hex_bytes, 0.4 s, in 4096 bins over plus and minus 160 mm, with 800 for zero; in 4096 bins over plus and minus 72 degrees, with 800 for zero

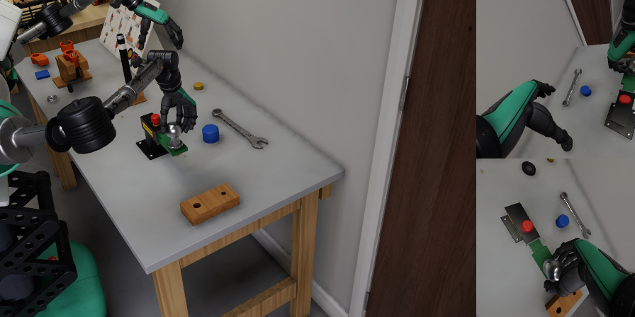R -223 782 1177, -23 90 -36, 48 43 76, 51, tips 16 14 124, 21 80 126, 4 80 126, -12 80 121, -28 82 110. L -268 644 1430, 0 100 0, -100 0 4, 96, tips 15 12 123, 21 -106 124, 4 -106 125, -13 -107 122, -28 -104 102. Base. Camera 946, -3 61 79, 100 4 0

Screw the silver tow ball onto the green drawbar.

8007D38168075B3316786800800800800800800800800800800800800800800800800800800800800800000800800800800800800800800800800800800800800800800800800
